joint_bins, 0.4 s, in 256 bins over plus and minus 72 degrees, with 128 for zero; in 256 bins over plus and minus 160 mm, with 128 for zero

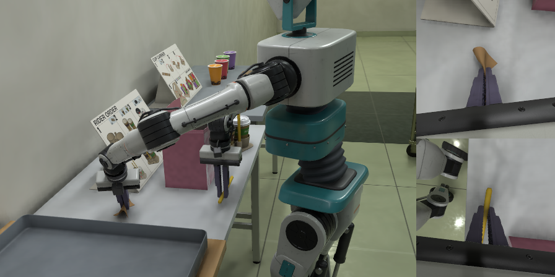R joints 63 -12 -99 87 -116 90 -6, 276 124 35, 2 -6 -100, 95 31 0, 10. L joints 68 58 -97 78 -74 40 -47, 538 317 16, 28 -38 -88, -80 -59 0, 3. Torso joints 395. Base. Camera -485 1319 775, 52 -77 -36, -84 -54 -5

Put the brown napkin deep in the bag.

139 139 148 151 141 139 134 15 128 128 128 128 128 128 128 5 128 128 128 128
